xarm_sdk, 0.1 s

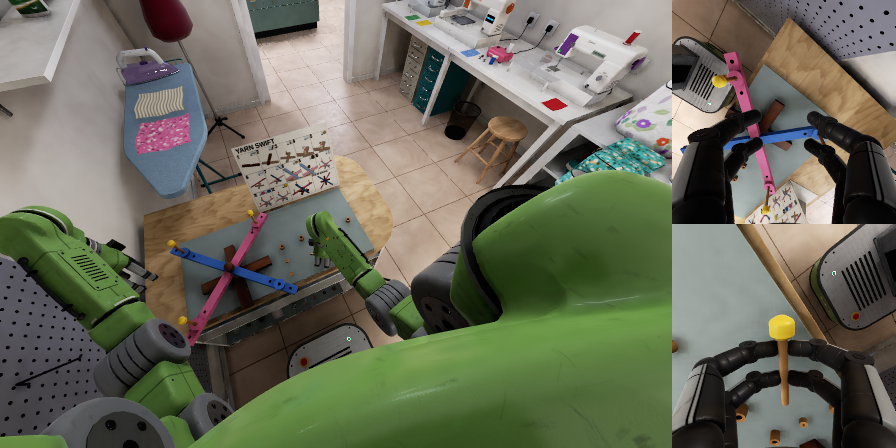R 430 -134 42, 0 -1 -100, -83 56 -1, 4, tips 18 -11 129, 18 10 129, -18 10 129, -18 -10 130. L 493 384 286, 0 0 -100, 81 59 0, 50, tips 18 33 146, 18 -33 147, -18 -33 147, -18 33 146. Base. Camera 95 -27 887, 47 -21 -86, -42 -91 0
right.set_servo_cartesian([430.2, -133.6, 42.2, -179.6, -0.6, -124.2])
right.set_gripper_position(29)
right.move_thumb(18.4, -10.6, 129.3)
right.move_index(18.4, 9.6, 129.1)
right.move_middle(-18.4, 10.2, 129.5)
right.move_ring(-18.4, -10.3, 129.7)
left.set_servo_cartesian([493.4, 383.6, 285.7, -180.0, -0.1, 126.3])
left.set_gripper_position(339)
left.move_thumb(18.1, 33.0, 146.3)
left.move_index(18.4, -33.3, 146.6)
left.move_middle(-18.4, -33.3, 146.7)
left.move_ring(-18.4, 33.0, 146.4)
base.move(0.0, 0.0, 0.0)

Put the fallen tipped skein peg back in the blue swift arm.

right.set_servo_cartesian([430.9, -133.2, 61.8, -179.6, -5.1, -117.2])
right.set_gripper_position(0)
right.move_thumb(18.3, -6.7, 127.5)
right.move_index(18.4, 4.5, 126.5)
right.move_middle(-18.4, 3.0, 125.9)
right.move_ring(-18.4, -2.4, 126.0)
left.set_servo_cartesian([493.6, 383.8, 285.7, -180.0, -0.1, 126.3])
left.set_gripper_position(336)
left.move_thumb(18.1, 32.8, 146.3)
left.move_index(18.4, -32.9, 146.5)
left.move_middle(-18.4, -32.9, 146.7)
left.move_ring(-18.4, 32.7, 146.4)
base.move(0.1, 0.0, 0.0)
